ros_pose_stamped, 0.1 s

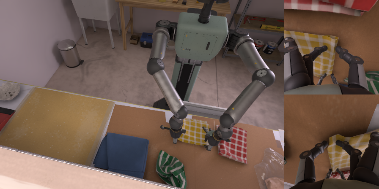R 618 -35 881, -10 14 -99, -99 0 11, 21, tips 0 -20 145, 23 98 133, 0 19 146, -23 99 132. L 620 160 883, -10 -13 -99, 99 0 -10, 21, tips 0 20 145, 23 -97 134, 0 -19 146, -23 -99 132. Base. Camera 1144 -155 1979, -60 -12 -79, -21 98 1
right_pose: {position: {x: 0.6184, y: -0.0351, z: 0.8808}, orientation: {x: -0.701, y: 0.708, z: 0.085, w: 0.010}}
right_gripper: {position: 0.0209}
right_thumb: {thumb_x: 0.0000, thumb_y: -0.0198, thumb_z: 0.1448}
right_index: {index_x: 0.0230, index_y: 0.0982, index_z: 0.1327}
right_middle: {middle_x: 0.0000, middle_y: 0.0188, middle_z: 0.1465}
right_ring: {ring_x: -0.0230, ring_y: 0.0990, ring_z: 0.1322}
left_pose: {position: {x: 0.6197, y: 0.1601, z: 0.8826}, orientation: {x: 0.702, y: 0.707, z: -0.084, w: 0.011}}
left_gripper: {position: 0.0210}
left_thumb: {thumb_x: 0.0000, thumb_y: 0.0199, thumb_z: 0.1448}
left_index: {index_x: 0.0230, index_y: -0.0972, index_z: 0.1339}
left_middle: {middle_x: 0.0000, middle_y: -0.0188, middle_z: 0.1464}
left_ring: {ring_x: -0.0230, ring_y: -0.0989, ring_z: 0.1324}
base: {forward: 0.0000, left: 0.0000, turn_left: 0.000}

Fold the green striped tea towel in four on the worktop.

right_pose: {position: {x: 0.6212, y: -0.0345, z: 0.8809}, orientation: {x: -0.701, y: 0.707, z: 0.086, w: 0.011}}
right_gripper: {position: 0.0248}
right_thumb: {thumb_x: 0.0000, thumb_y: -0.0218, thumb_z: 0.1448}
right_index: {index_x: 0.0230, index_y: 0.1025, index_z: 0.1289}
right_middle: {middle_x: 0.0000, middle_y: 0.0198, middle_z: 0.1465}
right_ring: {ring_x: -0.0230, ring_y: 0.1028, ring_z: 0.1292}
left_pose: {position: {x: 0.6222, y: 0.1594, z: 0.8835}, orientation: {x: 0.702, y: 0.707, z: -0.084, w: 0.011}}
left_gripper: {position: 0.0252}
left_thumb: {thumb_x: 0.0000, thumb_y: 0.0219, thumb_z: 0.1448}
left_index: {index_x: 0.0230, index_y: -0.1042, index_z: 0.1279}
left_middle: {middle_x: 0.0000, middle_y: -0.0205, middle_z: 0.1468}
left_ring: {ring_x: -0.0230, ring_y: -0.1026, ring_z: 0.1288}
base: {forward: 0.0002, left: 0.0000, turn_left: 0.000}
